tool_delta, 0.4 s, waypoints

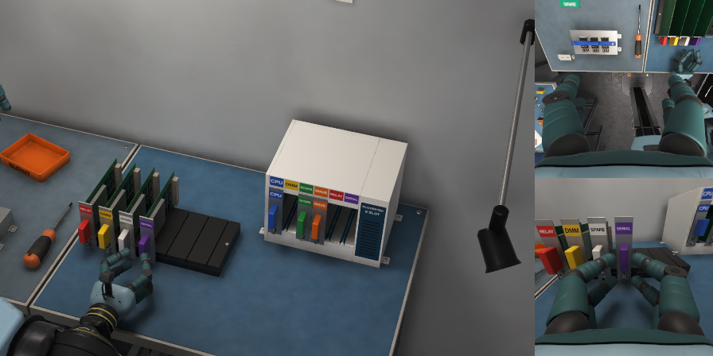R -235 1252 1169, 30 -1 95, 95 3 -30, 20, tips 18 -18 131, 19 18 131, -19 19 131, -19 -17 131. L -517 930 1251, 0 100 0, 95 0 -30, 112, tips 19 66 131, 19 -66 131, -19 -66 131, -19 66 131. Base. Camera 2197, 1 66 75, 100 -2 0

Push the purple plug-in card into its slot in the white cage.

R500500537500500500501t500500500i500500500m500500500r500500500 L500500500 B500500500
